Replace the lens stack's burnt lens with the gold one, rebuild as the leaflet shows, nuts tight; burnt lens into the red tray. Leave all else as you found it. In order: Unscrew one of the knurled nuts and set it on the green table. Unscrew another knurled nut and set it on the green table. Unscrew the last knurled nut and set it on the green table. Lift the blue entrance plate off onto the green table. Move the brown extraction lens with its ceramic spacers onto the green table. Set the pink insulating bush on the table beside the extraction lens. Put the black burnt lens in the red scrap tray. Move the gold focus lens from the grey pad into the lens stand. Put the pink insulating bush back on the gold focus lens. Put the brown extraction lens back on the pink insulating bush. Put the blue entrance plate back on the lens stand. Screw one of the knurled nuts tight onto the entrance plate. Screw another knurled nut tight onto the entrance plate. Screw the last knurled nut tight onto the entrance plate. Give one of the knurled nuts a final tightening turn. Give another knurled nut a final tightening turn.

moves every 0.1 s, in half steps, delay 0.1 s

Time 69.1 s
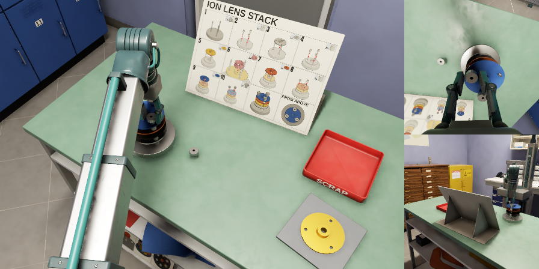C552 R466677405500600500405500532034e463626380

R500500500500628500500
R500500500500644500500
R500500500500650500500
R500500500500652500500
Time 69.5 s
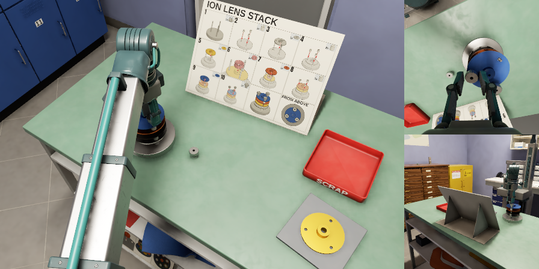C552 R466677405500600500445500583034e463626380

R500500500500652500500
R500500500500652500500
R500500500500652500500
R500500500500654500500
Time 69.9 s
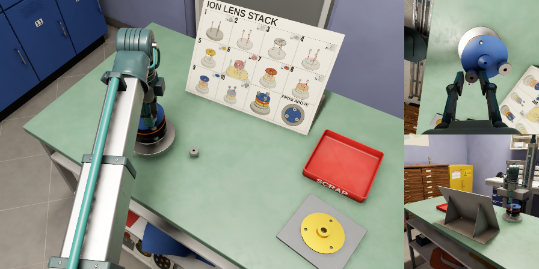C552 R466677405500600500524500597034e463626380

R500500500500654500500
R500500500500654500500
R500500500500652500500
R500500500499652501500
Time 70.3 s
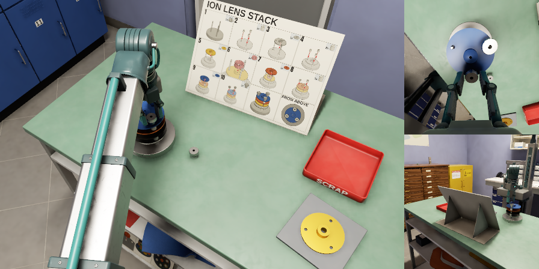C552 R466677405500600500589500546034e463626380

R500500500499652501500
R500500500500652500500
R500500500500652500500
R500500500500652500500
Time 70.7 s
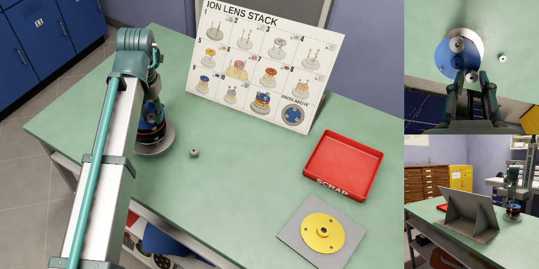C552 R466677405500600500594500466034e463626380

R500500500500654500500
R500500500500654500500
R500500500500654500500
R500500500500652500500
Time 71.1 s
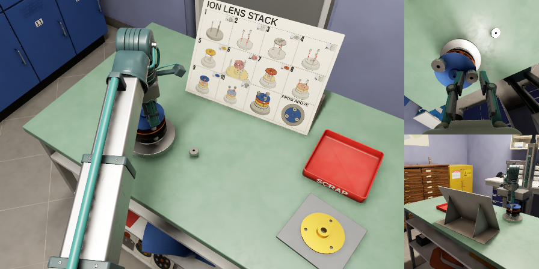C552 R466677405500600500537500407034e463626380

R500500500500652500500
R500500500500652500500
R500500500500652500500
R500500500500652500500
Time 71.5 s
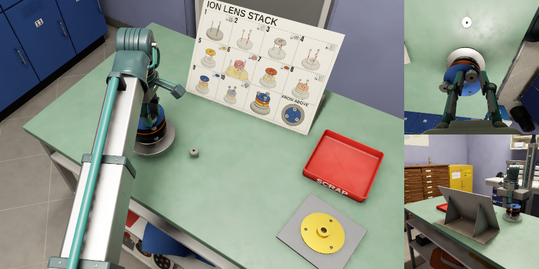C552 R466677405500600500456500410034e463626380

R500500500500652500500
R500500500500646500500
R500500500500606500500
R500500500500562500500
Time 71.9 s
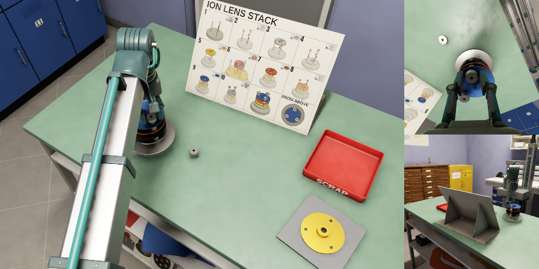C552 R466677405500600500404500471034e463626380

hold
R500500500500508500467
hold
hold
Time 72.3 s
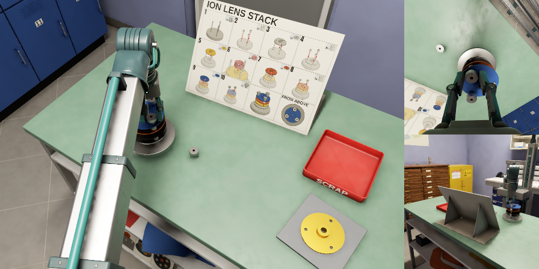C552 R466677405500600500401500488031e463626380

hold
hold
hold
hold
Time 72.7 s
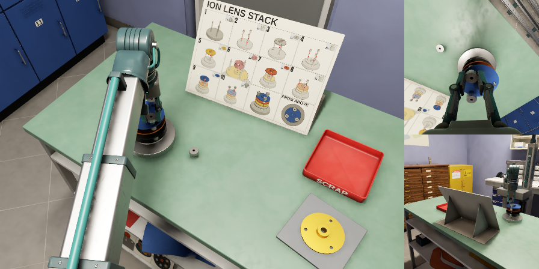C552 R466677405500600500401500488025e463626380

hold
R500500500500454500500
R500500500500408500500
R500500500500370500500
R500500500500356500500
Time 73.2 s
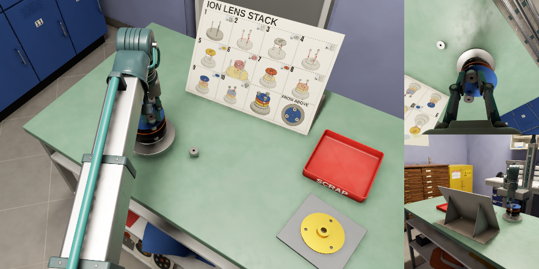C552 R466677405500600500405500470025e463626380

R500500500500352500500
R500500500500350500500
R500500500500348500500
R500500500500348500500
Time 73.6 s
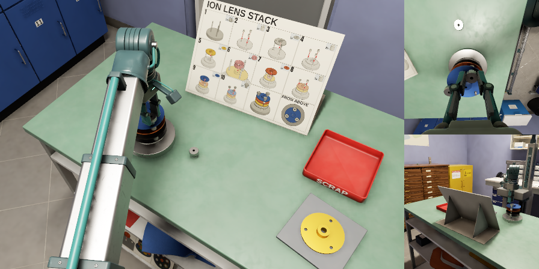C552 R466677405500600500455500411025e463626380

R500500500500348500500
R500500500500350500500
R500500500500350500500
R500500500500350500500
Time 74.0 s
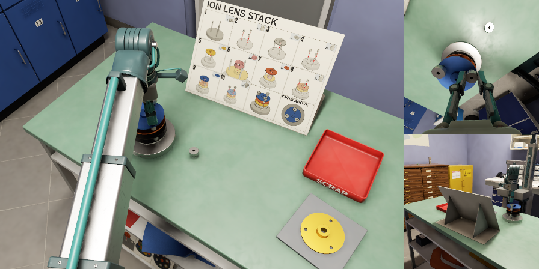C552 R466677405500600500535500406025e463626380

R500500500500348500500
R500500500500348500500
R500500500500348500500
R500500500500350500500
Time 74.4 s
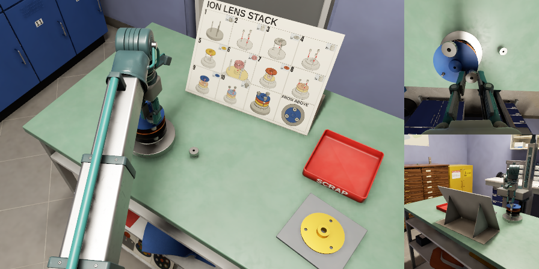C552 R466677405500600500593500463025e463626380

R500500500500350500500
R500500500500350500500
R500500500500348500500
R500500500500348500500
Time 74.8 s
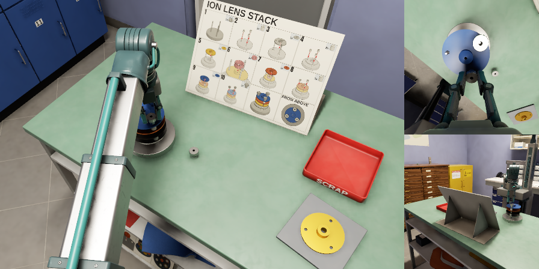C552 R466677405500600500590500543025e463626380

R500500500500348500500
R500500500500350500500
R500500500500350500500
R500500500500350500500
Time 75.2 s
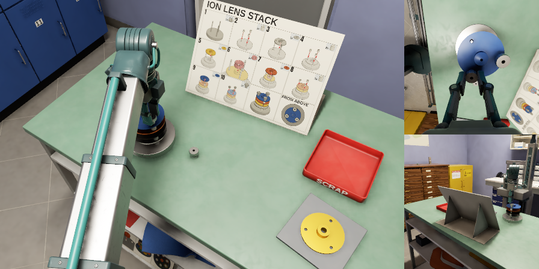C552 R466677405500600500529500596025e463626380

R500500500500348500500
R500500500500348500500
R500500500500348500500
R500500500500358500500
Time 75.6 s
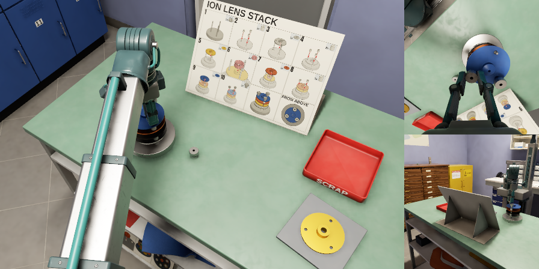C552 R466677405500600500450500586025e463626380

R500498500500396500500
R500494500500440500500
hold
hold
